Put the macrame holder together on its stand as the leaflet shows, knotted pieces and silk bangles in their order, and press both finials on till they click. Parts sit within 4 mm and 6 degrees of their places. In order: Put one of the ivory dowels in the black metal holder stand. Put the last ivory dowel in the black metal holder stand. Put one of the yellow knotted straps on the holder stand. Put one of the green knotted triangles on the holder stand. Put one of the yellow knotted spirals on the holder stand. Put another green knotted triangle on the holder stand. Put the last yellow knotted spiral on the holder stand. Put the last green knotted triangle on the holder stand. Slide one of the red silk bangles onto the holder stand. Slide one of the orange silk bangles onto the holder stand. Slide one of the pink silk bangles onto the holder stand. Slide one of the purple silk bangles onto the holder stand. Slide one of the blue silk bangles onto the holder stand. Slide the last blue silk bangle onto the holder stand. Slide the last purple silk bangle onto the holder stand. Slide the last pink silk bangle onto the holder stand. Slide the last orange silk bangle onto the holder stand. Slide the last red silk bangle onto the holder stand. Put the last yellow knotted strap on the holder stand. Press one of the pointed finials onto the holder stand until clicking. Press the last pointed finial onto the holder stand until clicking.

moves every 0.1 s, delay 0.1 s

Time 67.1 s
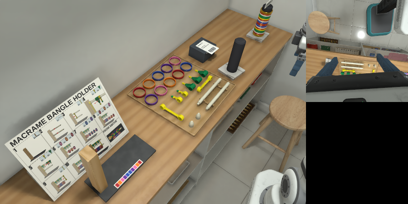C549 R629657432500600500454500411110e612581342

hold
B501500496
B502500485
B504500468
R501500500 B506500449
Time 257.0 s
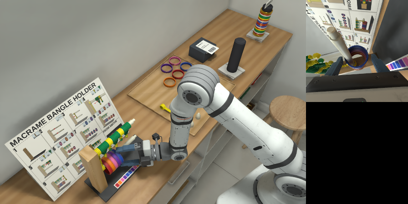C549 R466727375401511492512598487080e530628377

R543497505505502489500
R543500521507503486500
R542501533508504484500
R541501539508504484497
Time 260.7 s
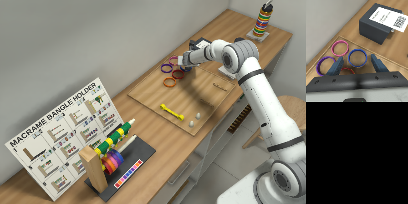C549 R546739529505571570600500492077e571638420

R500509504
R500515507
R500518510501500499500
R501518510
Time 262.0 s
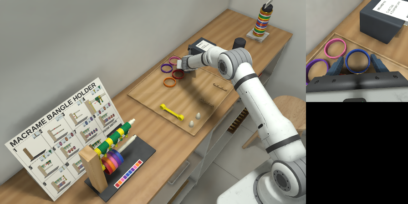C549 R546749534506570571600500492077e571650425

R500500500500500500460
R500500500500500500490
R500500500500500500490
R500497500500500500490
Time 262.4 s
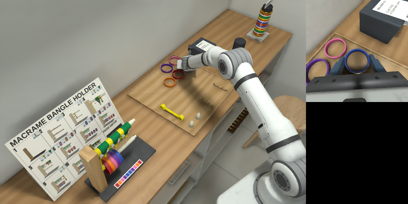C549 R546749534506570571600500492068e571650425

R500493500
R500487500
R501483500
R501482500
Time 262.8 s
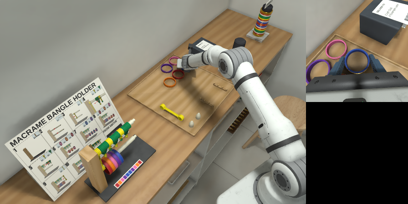C549 R546747534506570571600500492068e571648424

R500485499
R500490499
hold
hold
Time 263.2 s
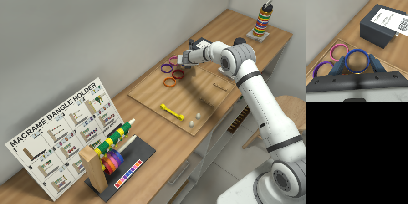C549 R546741534506570571600500492068e571644423

hold
hold
R497497494499498503500
R493493486497497506500
R487488475495496510500
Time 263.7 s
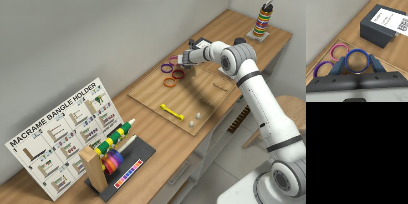C549 R546740533504571571600501493068e572643423

R482488465494494514500
R480488457493493516500
R479489453492493516500
R478491451492493516500
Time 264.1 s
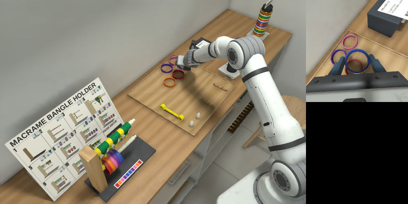C549 R539735520486575565598519500068e574630417

R477494448492493516500
R477495446491493516500
R476495445491493515500
R475495444491492515500
